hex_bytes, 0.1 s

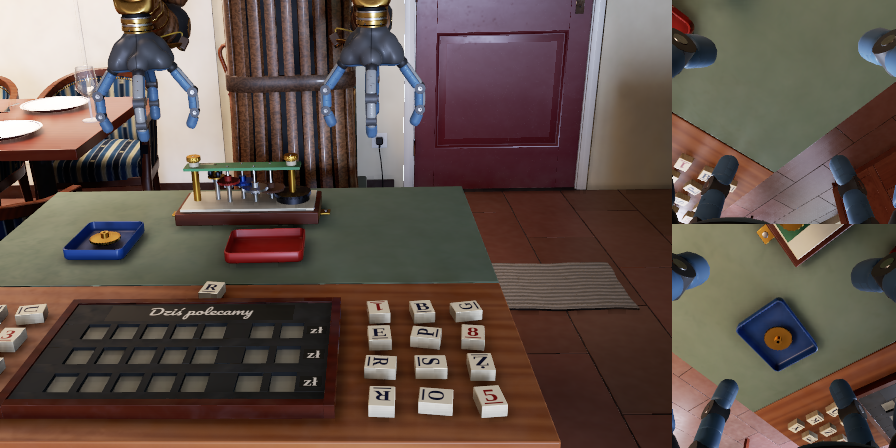R -390 346 1442, 0 100 0, 10 0 -99, 152, tips 0 -89 179, 83 0 179, 0 83 179, -83 0 179. L 65 344 1422, 0 100 1, 8 -1 100, 152, tips 0 89 179, 83 0 179, 0 -83 179, -83 0 179. Base. Camera 1337, -1 37 93, 100 3 0

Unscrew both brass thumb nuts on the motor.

8457AA828800811A324DE80081B8007D78008008007D78008298008008B481182D807805A8A4EF8007E58007CA800800800835800834800800800800800
